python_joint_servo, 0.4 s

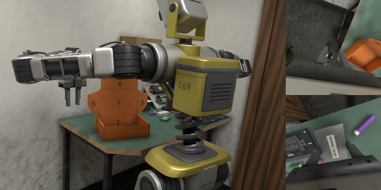R joints 76 75 -102 87 -93 64 5, 405 -466 841, 2 0 -100, -14 99 0, 78. L joints 75 50 -73 101 -97 97 -117, 452 232 977, -1 -2 -100, 23 -97 1, 36. Torso joints 447. Base. Camera -542 572 1257, 79 -57 -21, -57 -82 8
right.servo_j([1.331, 1.303, -1.777, 1.513, -1.618, 1.115, 0.088])
right.gripper.move(0.078)
left.servo_j([1.311, 0.874, -1.276, 1.762, -1.702, 1.686, -2.050])
left.gripper.move(0.036)
torso.move(0.447)
base.move(0.000, 0.000, 0.000)

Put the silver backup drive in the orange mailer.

right.servo_j([1.438, 1.361, -1.693, 1.715, -1.638, 1.314, -0.086])
right.gripper.move(0.073)
